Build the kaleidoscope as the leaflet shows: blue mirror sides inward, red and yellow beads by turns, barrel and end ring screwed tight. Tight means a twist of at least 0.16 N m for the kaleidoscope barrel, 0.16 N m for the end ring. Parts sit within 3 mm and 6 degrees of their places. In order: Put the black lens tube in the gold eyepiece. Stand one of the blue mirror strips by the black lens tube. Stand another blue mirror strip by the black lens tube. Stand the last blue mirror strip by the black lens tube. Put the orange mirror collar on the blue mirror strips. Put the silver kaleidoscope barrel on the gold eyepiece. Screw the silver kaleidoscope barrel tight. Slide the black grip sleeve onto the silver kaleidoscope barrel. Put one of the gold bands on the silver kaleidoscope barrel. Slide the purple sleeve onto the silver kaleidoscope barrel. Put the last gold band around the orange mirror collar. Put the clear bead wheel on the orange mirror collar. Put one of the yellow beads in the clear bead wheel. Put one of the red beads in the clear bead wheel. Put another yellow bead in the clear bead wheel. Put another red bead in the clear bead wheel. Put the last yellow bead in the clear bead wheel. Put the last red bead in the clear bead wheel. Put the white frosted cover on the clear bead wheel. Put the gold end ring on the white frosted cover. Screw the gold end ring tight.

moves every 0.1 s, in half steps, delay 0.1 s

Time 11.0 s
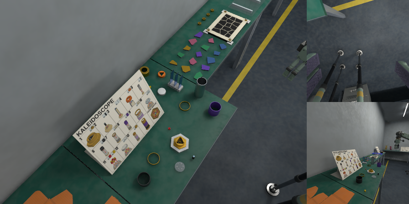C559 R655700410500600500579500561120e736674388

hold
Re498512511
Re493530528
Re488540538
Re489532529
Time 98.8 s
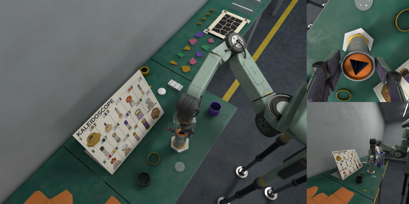C559 R529739353500600500400500492063e581680427

hold
R500486500
R498472500
R498460498
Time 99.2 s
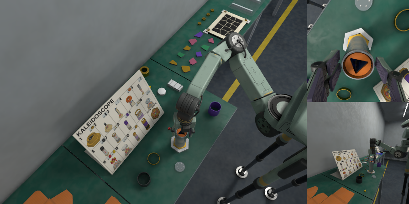C559 R529737353500600500400500493063e581679427

R495456492500500500517e493488489
R482460473e460508479
R464470451e435512465
R442490432502500498500e419502444
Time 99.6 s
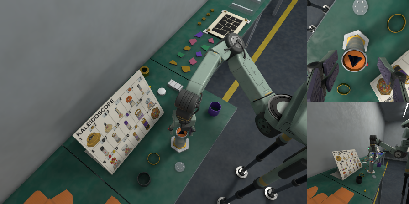C559 R526728349500600499400500493074e579678425

R430508425e416498431
R426526426
R422538428
R422548430
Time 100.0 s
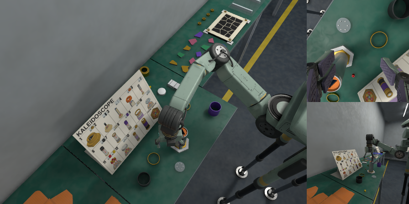C559 R512731334501600501400501493080e562678411

R426554434
R429560436
R429562436
R435560441
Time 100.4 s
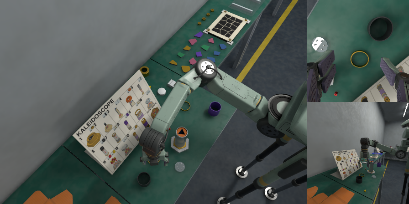C559 R496742319501600501400502493080e548684395

R446554448
R461542461
R474526476
R487514489
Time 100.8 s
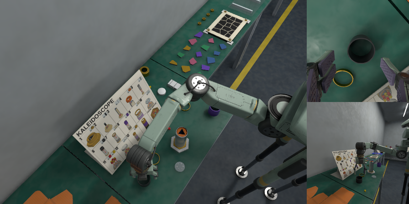C559 R486752309501600501400501493080e540690382

hold
hold
hold
R500508500e498512504
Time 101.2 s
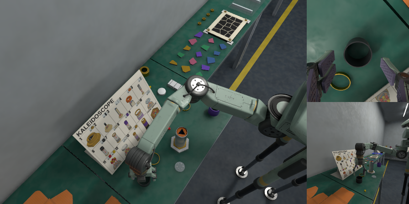C559 R485753308500600500400501493080e539692380

R500516500
R500528500
R500534498498500500500
R500530500
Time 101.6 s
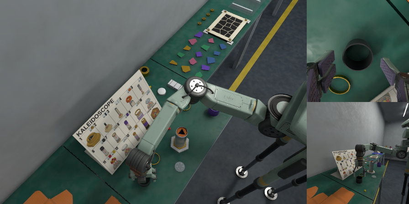C559 R485758308500600500400500493080e539694381

R500520500
R500510500
hold
R500500500
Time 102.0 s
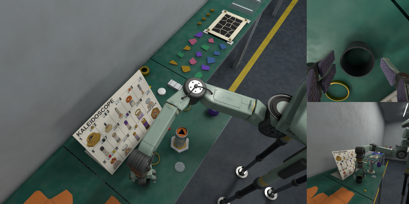C559 R485761308500600500400500493080e538696381

R500500500500500500472
hold
hold
hold
hold
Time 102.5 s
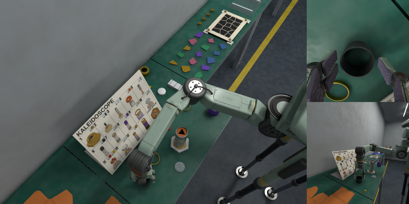C559 R485762308500600500400500493068e538697381

hold
hold
hold
hold
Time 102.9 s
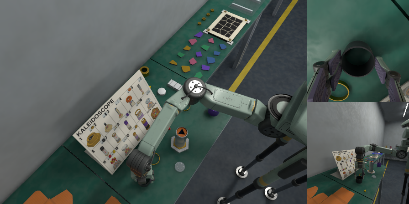C559 R485761308500600500400500493058e538696381

hold
R502486500
R506468503
R517444517
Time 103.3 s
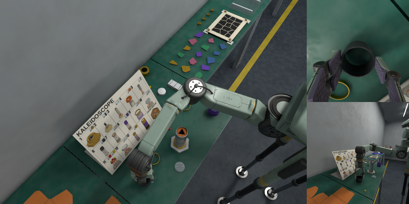C559 R486759308500600500400500493058e538696381

R531428532
R544418545
R552416552
R559422557
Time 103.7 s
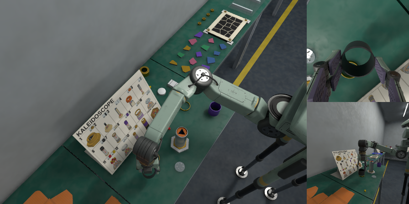C559 R493744315499600499400499493058e543688389

R563424561
R565430563
R568434569e561472563
R570444571e565480563
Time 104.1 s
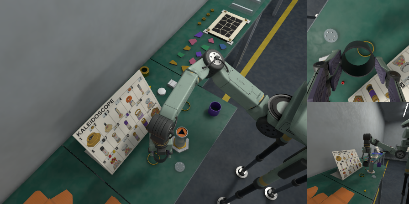C559 R506728329499600499400499493058e555678402

R574450574e571484564
R574462576502500498500e573490564
R572476576e575500562
R559496563
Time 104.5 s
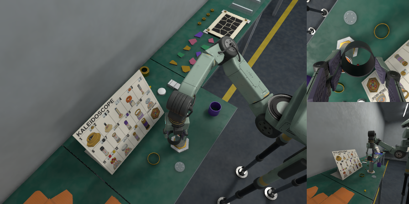C559 R521719345499600500400499493058e570675417

R544510547
R524522524
R507526509
R500518502
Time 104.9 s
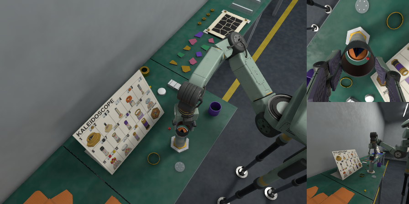C559 R529721353500600500400500493058e580677425

hold
hold
hold
R498502500
R500506500
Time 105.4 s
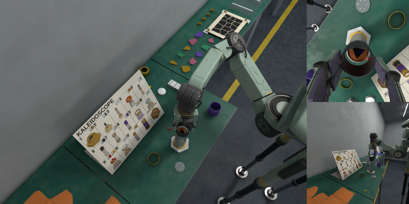C559 R529723353500600500400500493058e580678426

R500510502
R500512502
R500512502
R500512500
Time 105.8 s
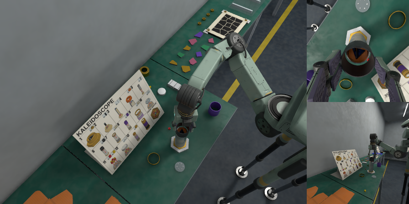C559 R529725353500600500400500493058e580678426

R500510500
R500510500
R500508500
hold
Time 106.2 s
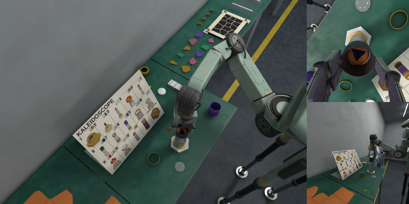C559 R529727354500600500400500493058e580679427

R500502500
hold
hold
R500510500
R500524500
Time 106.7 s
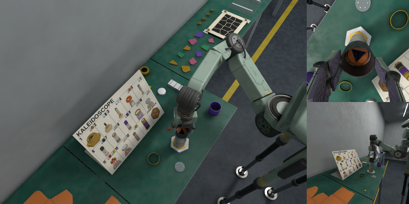C559 R529728354500600500400500493058e580680427

R500540500e495522508
R500550500e493528509
R500554500
R500554500
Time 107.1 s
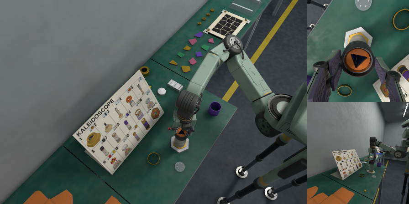C559 R529735354500600500400500493058e579683428

R502554500
R500556500
R500554500
R500552500
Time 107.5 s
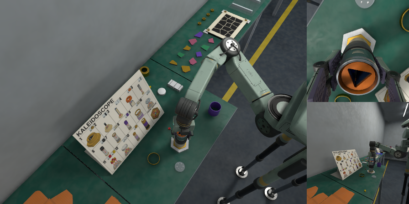C559 R529747354500600500400500493058e578688429

R500542500
R500532500
hold
R500504500
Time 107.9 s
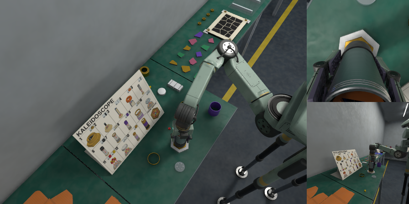C559 R529757354500600500400500493058e577692430

hold
hold
R500500500500500500511
hold
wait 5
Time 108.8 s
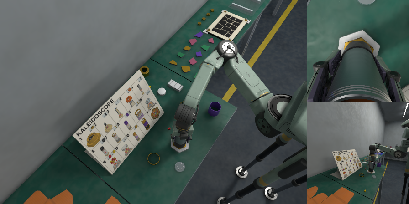C559 R529757353500600500400500493058e577692430

hold
hold
hold
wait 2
R500484500
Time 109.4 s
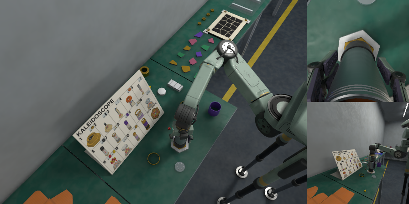C559 R529757353500600500400500493069e577692430

R500464500e502494500
R500436500e506478498
R500416500e509464493
R500406500e509458489
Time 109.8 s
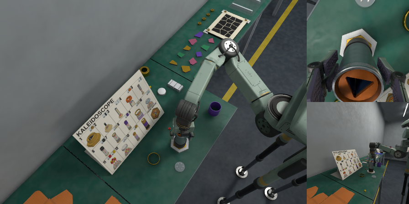C559 R529747354500600500400500493069e578690430

R500412502500500500511e509462489
R501436510e512474495
R502460522e516490505
R506482552
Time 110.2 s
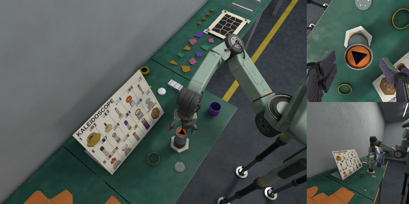C559 R529731355499600500400499493080e581682428

R510502579
R514526595
R514546603
R516560599e571554538
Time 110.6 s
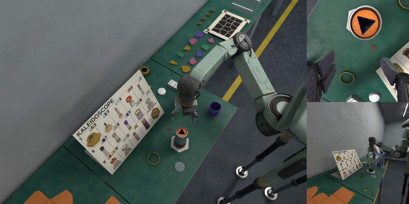C559 R531733372500600500400500493080e592686435

R518568595e569558533
R519572591
R521572587
R523570580
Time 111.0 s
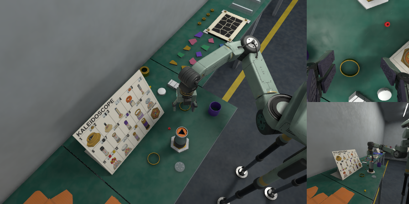C559 R535748392500600499400500493080e607698443

R522564574
R519546557
R513528535
R505512516
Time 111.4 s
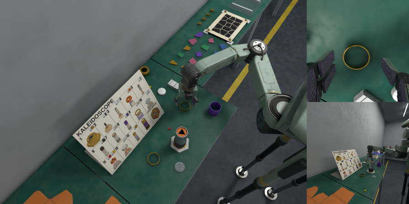C559 R539760406500600499400500493080e619706445

hold
hold
R500500500
hold
R500508500
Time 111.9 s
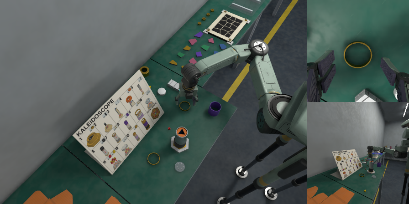C559 R539761407500600500400500493080e621707445

R500516500
R500526500
R500532502
R500530502
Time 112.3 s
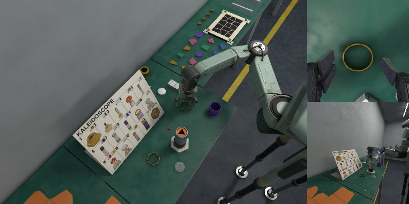C559 R539765408500600500400500493080e621708445

R500520500
R500510500
hold
hold
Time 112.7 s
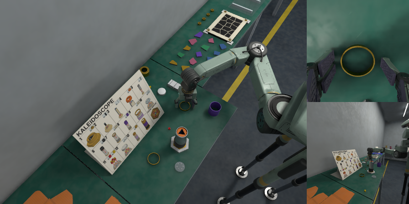C559 R539768408500600500400500493080e621711445

R500500500500500500474
hold
hold
hold
hold
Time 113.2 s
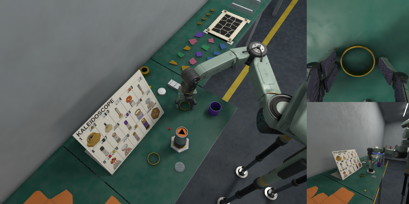C559 R539769408500600500400500493070e621711445

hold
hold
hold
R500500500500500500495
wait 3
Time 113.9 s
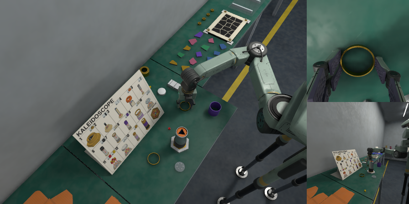C559 R539769408500600500400500493058e621711445

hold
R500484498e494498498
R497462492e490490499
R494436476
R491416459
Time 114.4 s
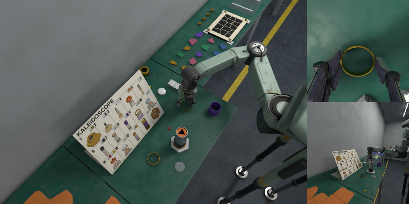C559 R539763407500600500400500493058e621710445

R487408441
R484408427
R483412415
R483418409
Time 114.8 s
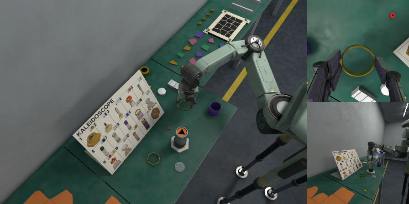C559 R536743393499600501400499493059e612698443

R480426403
R480434397e421448462
R479448391e416452455
R479464391e418458451
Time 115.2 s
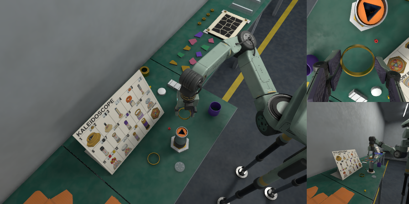C559 R532728372500600501400500493058e596685437

R482486407
R486508429
R491524461
R497530486
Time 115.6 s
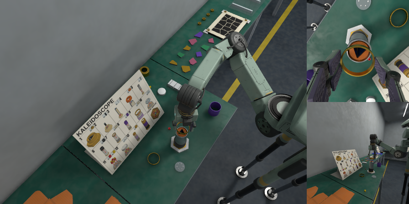C559 R529726354500600501400500493058e582678427

R500520500
hold
hold
hold
R498502502
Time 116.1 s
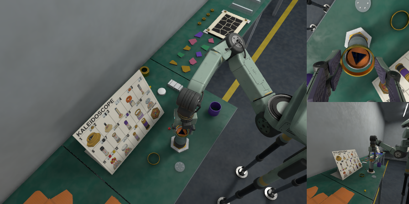C559 R529730353500600500400500493058e581679427

R498506502
R498510502
R500512502
R500512500
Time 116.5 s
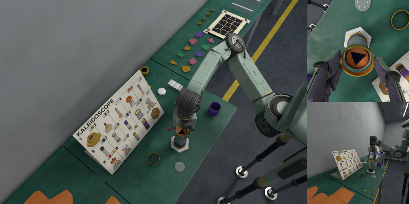C559 R529731353500600500400500493058e580680427

R500512500
R500510500
R500510500
R500508500
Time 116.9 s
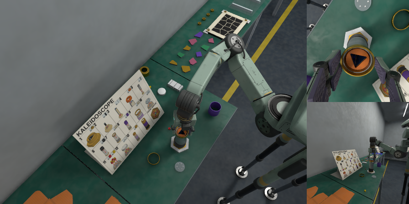C559 R529734353500600500400500493058e580681427

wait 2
R500500500
hold
R500508500
R500520500
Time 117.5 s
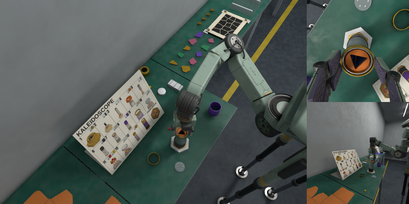C559 R529735353500600500400500493058e580681428

R500536500
R500550500e492524505
R500556500e491532507
R500560500
